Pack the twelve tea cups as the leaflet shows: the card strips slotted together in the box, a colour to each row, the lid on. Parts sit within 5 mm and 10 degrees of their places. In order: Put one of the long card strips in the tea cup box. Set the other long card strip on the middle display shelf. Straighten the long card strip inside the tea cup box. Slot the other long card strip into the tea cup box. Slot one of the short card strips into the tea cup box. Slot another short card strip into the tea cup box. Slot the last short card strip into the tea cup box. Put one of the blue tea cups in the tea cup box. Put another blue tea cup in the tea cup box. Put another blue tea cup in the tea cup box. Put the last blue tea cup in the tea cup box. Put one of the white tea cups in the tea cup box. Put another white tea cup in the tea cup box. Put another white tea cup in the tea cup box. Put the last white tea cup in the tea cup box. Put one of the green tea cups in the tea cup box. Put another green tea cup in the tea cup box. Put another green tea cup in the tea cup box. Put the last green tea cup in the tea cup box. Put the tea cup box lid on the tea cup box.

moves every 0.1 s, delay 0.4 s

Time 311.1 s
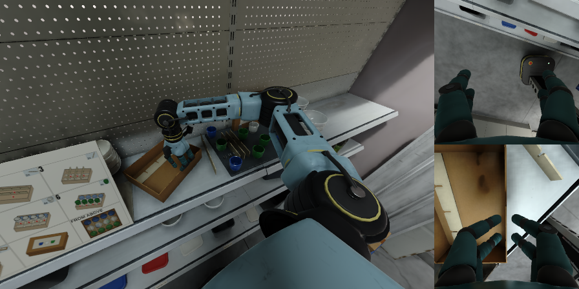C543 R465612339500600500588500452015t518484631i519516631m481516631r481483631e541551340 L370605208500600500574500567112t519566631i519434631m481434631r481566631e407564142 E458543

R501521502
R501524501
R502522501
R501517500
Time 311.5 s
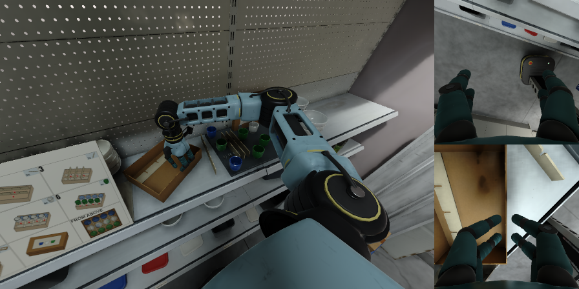C543 R465613339500600500588500452015t518484631i519516631m481516631r481483631e541552340 L370606208500600500574500567112t519566631i519434631m481434631r481566631e407564142 E458543

R502510500500500500500
hold
hold
hold
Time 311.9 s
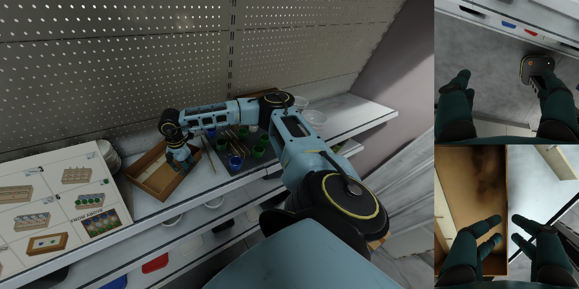C543 R465620340500600500588500452015t518484631i519516631m481516631r481483631e541554340 L370605208500600500574500567112t519566631i519434631m481434631r481566631e407564142 E458543

R501500499
hold
Rt500505500i500496500m500495500r500506499
hold
Rt500505500i500496500m500495500r500506500
Rt500505500i500495500m500495500r500505500
Rt500505500m500495500r500504500
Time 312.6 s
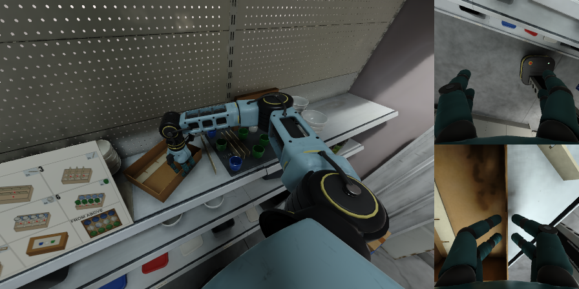C543 R465622340500600500588500452015t518484631i519516631m481516631r481483631e541555340 L370606208500600500574500567112t519566631i519434631m481434631r481566631e407564142 E458543

Rt500505500i500495500m500495500r500505500
Rt501500500i500495500m500500499r500505500
Rt500503499i500496499m500495498r500503499
Rt500507496i500491495m500489494r500509495
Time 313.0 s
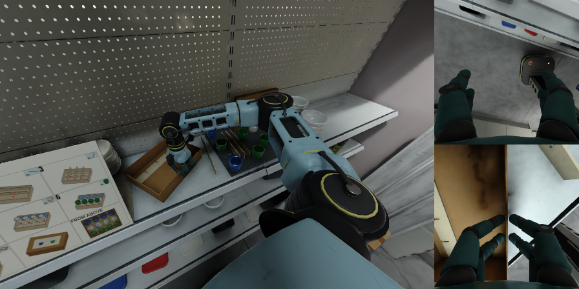C543 R465622340500600500588500452004t518491631i519511631m481510631r481490631e541555340 L370606208500600500574500567112t519566631i519434631m481434631r481566631e407564142 E458543

R501500500500501500500t500511495i500485492m500483492r500514492
R501500499500503500500t500511495i500485492r500515492
R501499497500506500500t500510495
R500499495500508500500
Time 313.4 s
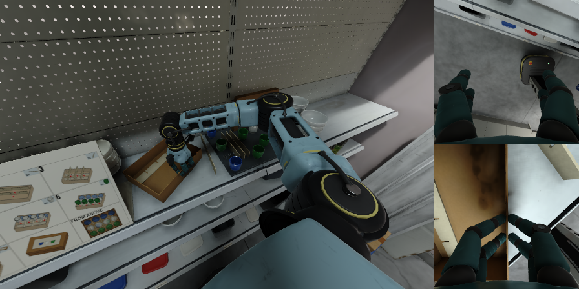C543 R465622340500600500588500452000t519492631i519509632m481509631r481493632e541555340 L370606208500600500574500567112t519566631i519434631m481434631r481566631e407564142 E458543

R500499494500510500500
R499499493500512500500
R499500493500513500500
R498500493500514500500
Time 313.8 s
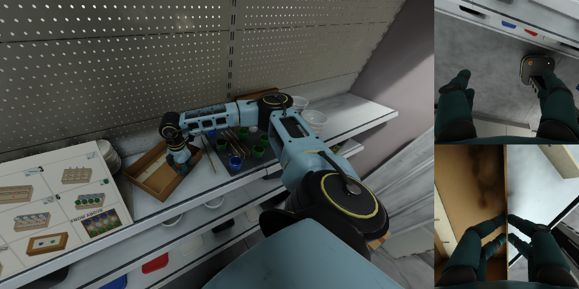C543 R464622339500600500586500449000t518494631i519508631m481508631r481494631e541555340 L370606208500600500574500567112t519566631i519434631m481434631r481566631e407564142 E458543

R498500493500514500500
R497499493500514501500
R497499494500513501500
R497499495500512501500
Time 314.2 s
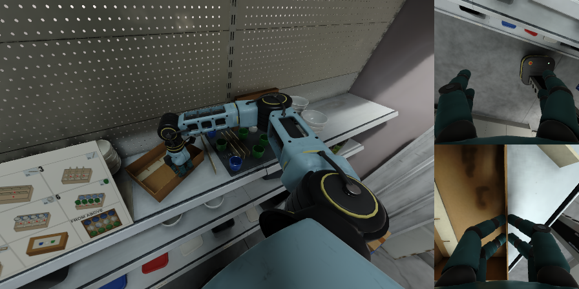C543 R464622338500600500580500440000t518494631i519508631m481508631r481494631e540556340 L370606208500600500574500567112t519566631i519434631m481434631r481566631e407564142 E458543

R498499496500509500500
R499499497500507500500
R500499498500505500500
hold
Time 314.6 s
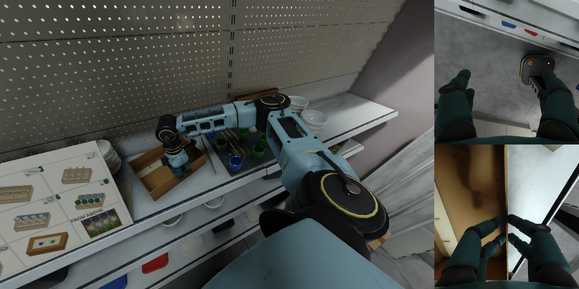C543 R463622336500600500571500430000t518494631i519508631m481508631r481494631e539556340 L370606208500600500574500567112t519566631i519434631m481434631r481566631e407564142 E458543

hold
hold
hold
Rt500505498i500492497m500492497r500507497
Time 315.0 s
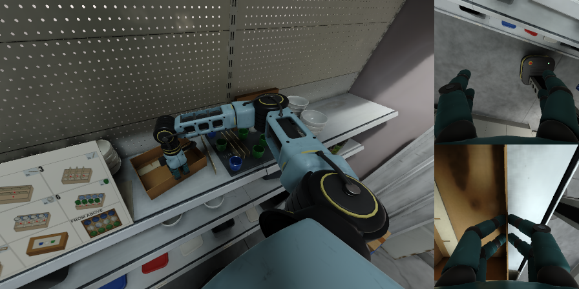C543 R462622335500600500563500422000t518494631i519507631m481508631r481494631e538556340 L370606208500600500574500567112t519566631i519434631m481434631r481566631e407564142 E458543

Rt500499500i500499500m500501500r500501500
Rt500498500i500502500m500502500r500498500
Rt500496500i500504500m500504500r500496500
Rt500494500i500506500m500505500r500494500
Rr500494500
Ri500503500m500502500r500496500
Ri500501500
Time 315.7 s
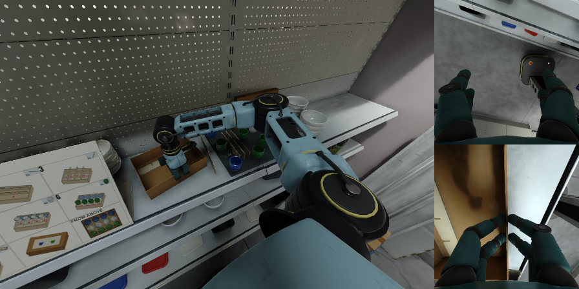C543 R462622334500600500562500422002t518491631i519509631m481510631r481492631e538556340 L370606208500600500574500567112t519566631i519434631m481434631r481566631e407564142 E458543

hold
hold
R501494500
R501485500
R497478505501500501500
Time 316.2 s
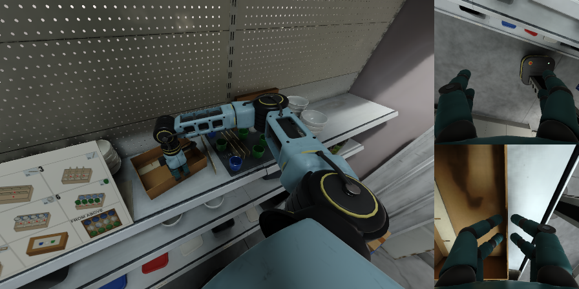C543 R462622334500600500562500422012t518486631i519514631m481514631r481486631e538556340 L370606208500600500574500567112t519566631i519434631m481434631r481566631e407564142 E458543

R489476515503500503500
R479481528507500506500e489490499
R470490539512500509500
R464498547515500512500
R462505551517500514500
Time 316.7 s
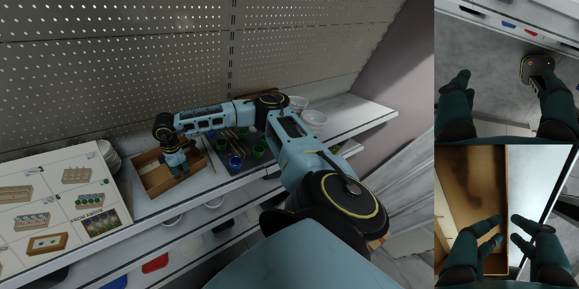C543 R462618335499600500562501422012t518486631i519514631m481514631r481486631e538555340 L370606208500600500574500567112t519566631i519434631m481434631r481566631e407564142 E458543

R464514549517500513500
R468524543514500511500
R475531534510500508500
R481534525
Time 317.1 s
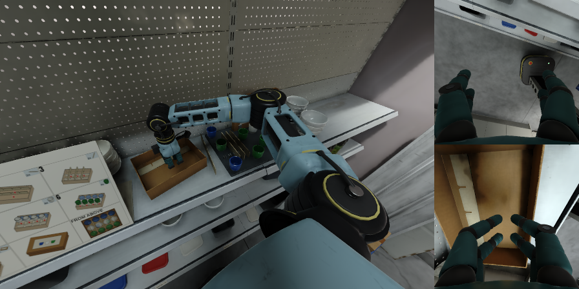C543 R453614345492599510562513422013t518486631i519514631m481514631r481486631e534553340 L370606208500600500574500567112t519566631i519434631m481434631r481566631e407564142 E458543

R487531517
R492524511
R496516507
hold
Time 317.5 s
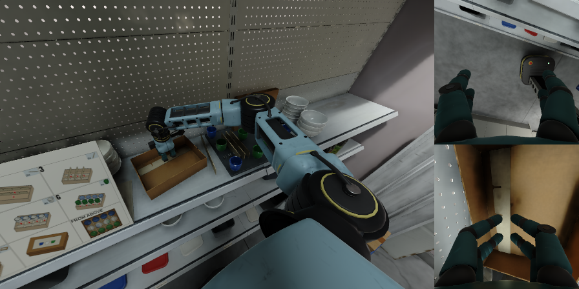C543 R442620360481595524559531425013t518486631i519514631m481514631r481486631e528556339 L370606208500600500574500567112t519566631i519434631m481434631r481566631e407564142 E458543

hold
hold
hold
hold
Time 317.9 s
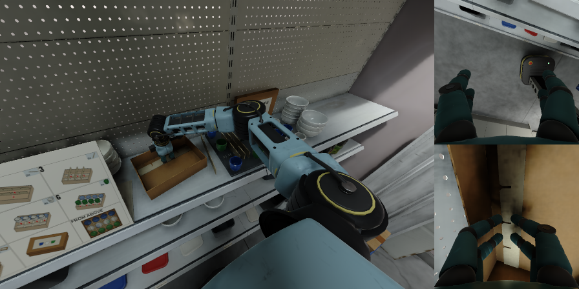C543 R438629364479594526558534426013t518486631i519514631m481514631r481486631e524561337 L370606208500600500574500567112t519566631i519434631m481434631r481566631e407564142 E458543

R502500500
R502501500
hold
R502502500
hold
R501502500
Rm500501500
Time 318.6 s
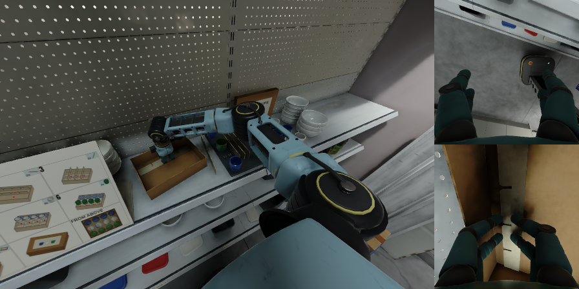C543 R438630365478594527558534426012t518486631i519514631m481514631r481486631e523561337 L370606208500600500574500567112t519566631i519434631m481434631r481566631e407564142 E458543

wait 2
R503501498i500502501
R505501495m500502501
R508501491
R510501489i500503501
R512501487i500504501m500503501
R512500486m500504501
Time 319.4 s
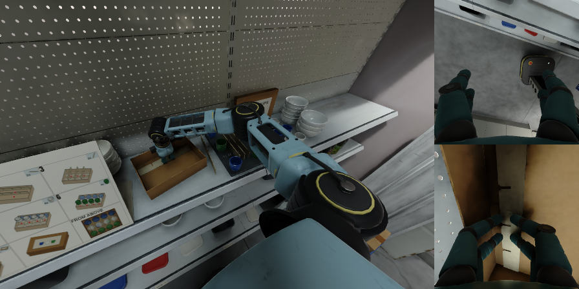C543 R438630365478594527558534426011t518486631i519513631m481513630r481486631e523561337 L370606208500600500574500567112t519566631i519434631m481434631r481566631e407564142 E458543

R512501487i500505501
R512500487i500501500m500501500
R512500488i500499500m500499500
R510501488
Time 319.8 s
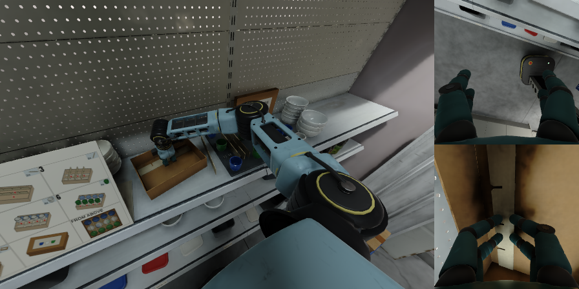C543 R440631361478594527558535426012t518486631i519514631m481513631r481486631e526561338 L370606208500600500574500567112t519566631i519434631m481434631r481566631e407564142 E458543

R508501491i500499500
hold
hold
hold
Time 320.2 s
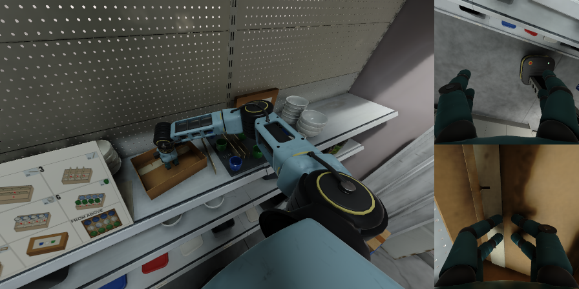C543 R444631357478594527558535426013t518486631i519515631m481515631r481486631e530561339 L370606208500600500574500567112t519566631i519434631m481434631r481566631e407564142 E458543

R502500499
hold
Ri500502501
R501498501498500498500t500505500i500496500m500496500r500505500
R499494503494500495500
R496492508490500492500t500505500i500495500m500496500r500505500
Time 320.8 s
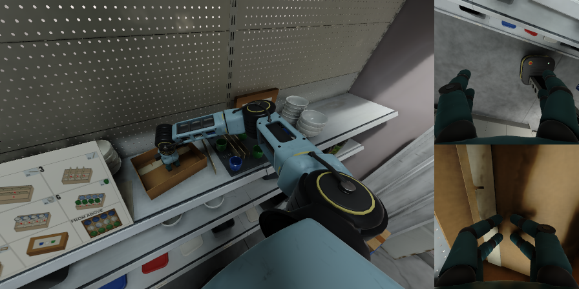C543 R445631356478594527558534426011t518486631i519513631m481513631r481486631e532561339 L370606208500600500574500567112t519566631i519434631m481434631r481566631e407564142 E458543

R492494512487500489500t500505500i500496500m500496500r500505500
R489498515486499488500t500505500i500496500m500496500r500505500
R488501516486499488500i500496500m500496500r500505500
R489503513489500491500t500502499i500496499m500497499r500504499
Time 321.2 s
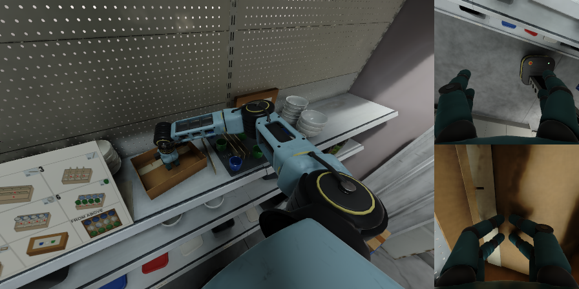C543 R445630356481595523559530425004t518490631i519510631m481510631r481489631e530561339 L370606208500600500574500567112t519566631i519434631m481434631r481566631e407564142 E458543

R492504510493500495500t500504498i500494497m500494497r500506497
R495504506i500494497
Rm500494498
Rm500495498
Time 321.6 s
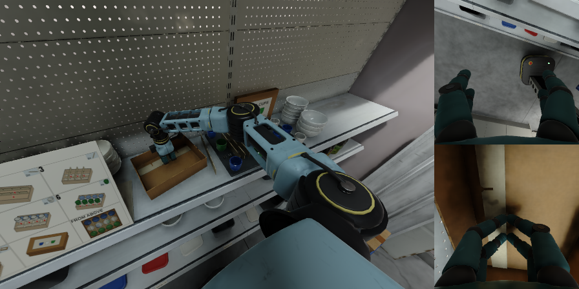C543 R441630361494599509562510423000t518494631i519508632m481507631r481494632e520561336 L370606208500600500574500567112t519566631i519434631m481434631r481566631e407564142 E458543

R501500501
hold
Ri500495498r500505498
hold
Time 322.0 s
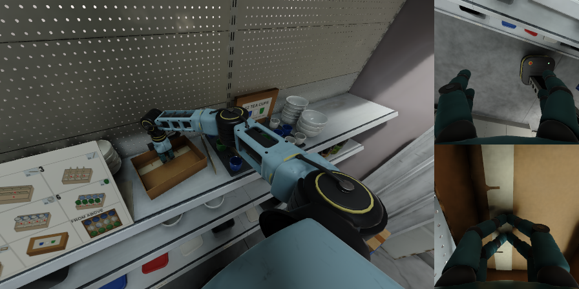C543 R440631363497600504563505422000t518494631i519507631m481507631r481494631e512563333 L370606208500600500574500567112t519566631i519434631m481434631r481566631e407564142 E458543

Rm500496498
hold
R502500500t500503499r500504498
hold
Ri500496498
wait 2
R502500500
R502501500
Rt500502498
hold
Rm500497498r500504498
Rt500502499
hold
R502501500
Ri500497499m500497499
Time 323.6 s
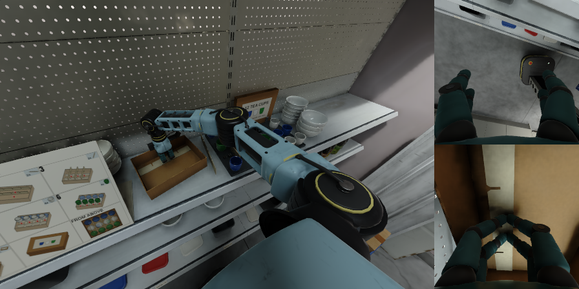C543 R439631363497600504563505422000t518494630i519506630m481507630r481494631e512563333 L370606208500600500574500567112t519566631i519434631m481434631r481566631e407564142 E458543

Rr500503498
R503501499
R506501495
R508501492
R510501489i500498499
R511501488t500502499
R512500487t500506497i500492496m500492496r500509496
R512501487t500510496i500485493m500486493r500515493
R511501487t500510496i500485493m500485493r500516493
